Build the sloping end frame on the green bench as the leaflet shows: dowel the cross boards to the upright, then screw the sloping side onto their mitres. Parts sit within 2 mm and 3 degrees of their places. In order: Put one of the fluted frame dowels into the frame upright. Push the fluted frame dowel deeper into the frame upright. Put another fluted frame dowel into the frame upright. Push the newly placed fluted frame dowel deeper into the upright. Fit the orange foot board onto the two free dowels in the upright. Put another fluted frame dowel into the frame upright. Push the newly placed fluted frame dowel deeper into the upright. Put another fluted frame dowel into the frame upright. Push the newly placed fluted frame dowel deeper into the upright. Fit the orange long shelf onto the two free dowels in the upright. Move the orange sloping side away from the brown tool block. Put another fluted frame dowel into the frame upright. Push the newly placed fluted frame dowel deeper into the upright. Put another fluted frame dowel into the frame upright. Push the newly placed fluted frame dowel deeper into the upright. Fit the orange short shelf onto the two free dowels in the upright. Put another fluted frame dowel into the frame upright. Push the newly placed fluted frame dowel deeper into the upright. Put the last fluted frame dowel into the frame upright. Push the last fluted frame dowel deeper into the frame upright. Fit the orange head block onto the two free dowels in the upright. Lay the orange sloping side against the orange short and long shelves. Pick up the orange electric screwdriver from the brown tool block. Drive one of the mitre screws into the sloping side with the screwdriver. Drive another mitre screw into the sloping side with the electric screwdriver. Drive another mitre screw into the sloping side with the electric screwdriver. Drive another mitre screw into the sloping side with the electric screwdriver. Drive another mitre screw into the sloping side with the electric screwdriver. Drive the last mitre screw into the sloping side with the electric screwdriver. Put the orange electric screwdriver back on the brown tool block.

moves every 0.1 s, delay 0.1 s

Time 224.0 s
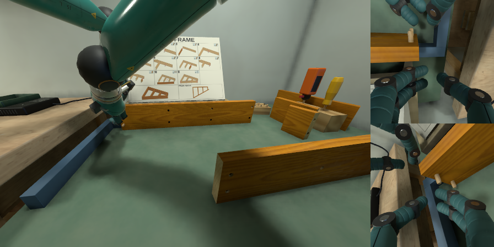C525 R438538349454561565573567488012t500484646i512513648m488514646e525465288 L433529370479597515403481487013t500515646i512486646m488486647e419463292 E500525

L500499500
L500493500
R501498497t500496500i500504500m500504501 L500486500
R502485485t500488500i500512500m500513501 L500477500
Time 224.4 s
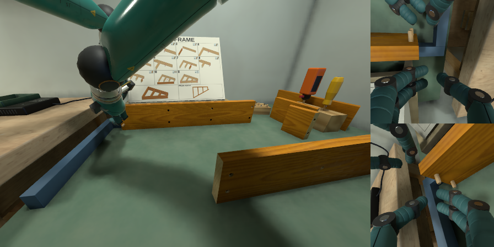C525 R438538348454561565573567488013t500484646i512514647m488514646e525465288 L433527370479597515403481487013t500515646i512486646m488486647e419462292 E500525

R503473474t500486500i500514500m500514500 L500472497
R502478480 L501468484501500498500
R501493492 L501468469503501497500
L500467463504501496500
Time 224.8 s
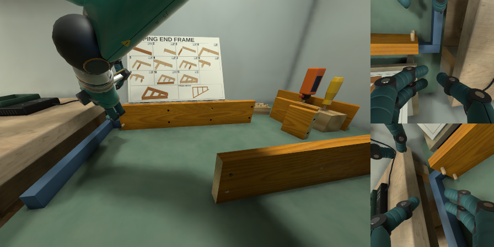C525 R439530341454561565573567488039t500471646i512527647m488527646e529458289 L433515365480597516402482487013t500515646i512486646m488486647e414456290 E500525

L500466461503501495500
L502464460503502495500e465476471
L502464461504503495500e468476469
L500464461505505494500e467482466
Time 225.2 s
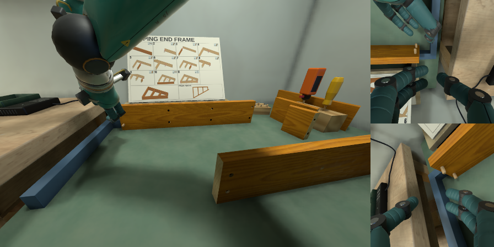C525 R439531341454561565573567488042t500470646i512529647m488529646e529458289 L433499349487596523401489489013t500515646i512486646m488486647e397445278 E500525

L498467461505507493500e467488464
L498474467505508493500
L499486474504507495500
L500496485
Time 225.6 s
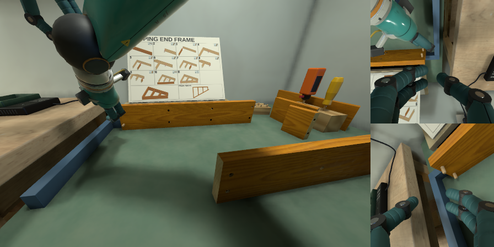C525 R439530341454561565573567488042t500470646i512529647m488529646e529457290 L433487334498595532400498498013t500515646i512486646m488486647e383439264 E500525

L500499495500501499500
hold
hold
hold
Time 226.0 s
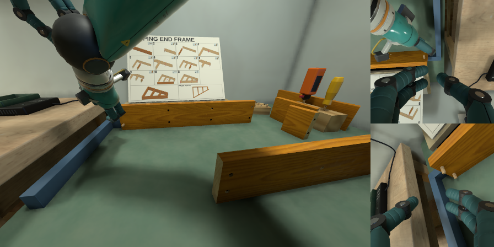C525 R439531341454561564573567488042t500470646i512529647m488529646e529457289 L433486331500594533400500500013t500515646i512486646m488486647e380439260 E500525

B500498502
B500495506
L501500500 B499491511
B499487516
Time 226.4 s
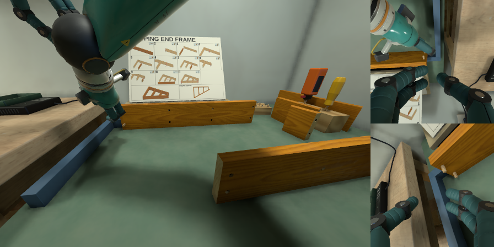C525 R439531341454561565573567488042t500470646i512529647m488529646e529457289 L433486331500594533400500500013t500515646i512486646m488486647e381439260 E500525

B499482520
B498479524
B498476528
B498473531
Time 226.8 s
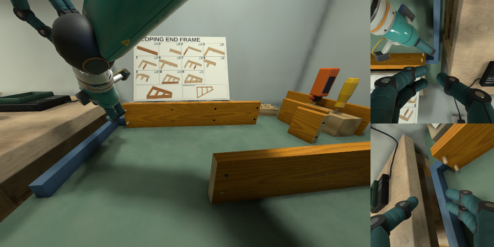C525 R439531341454561565573567488042t500470646i512529647m488529646e529457289 L433486331500594533400500500013t500515646i512486646m488486647e380439261 E500525

B498470535
B498468538
B498466540
B498464542
